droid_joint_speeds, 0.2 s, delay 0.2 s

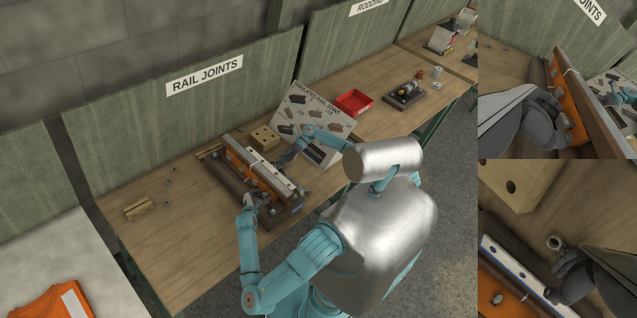R joints 55 30 -44 51 101 -78 90, 568 -162 73, -1 100 -5, 0 -5 -100, 30, tips 15 24 125, 24 69 125, 7 69 125. L joints 12 32 -24 116 60 -44 60, 437 60 115, -8 -94 -33, -97 0 25, 42, tips 15 -18 124, 24 -75 125, 6 -75 125. Torso joints 309. Base. Camera -119 795 1329, 48 -48 -74, -64 -77 8

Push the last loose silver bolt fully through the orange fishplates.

[0.00, 0.00, 0.00, 0.00, 0.00, 0.00, 0.00, 0.69, 0.000, 0.000, 0.000, 0.000, 0.000, 0.000, 0.000, 0.000, 0.000, 0.00, 0.00, 0.00, 0.00, 0.00, 0.00, 0.00, 0.68, 0.000, -0.007, 0.000, 0.000, 0.012, 0.000, 0.000, 0.009, 0.000, 0.000, 0.000, 0.000, 0.00]
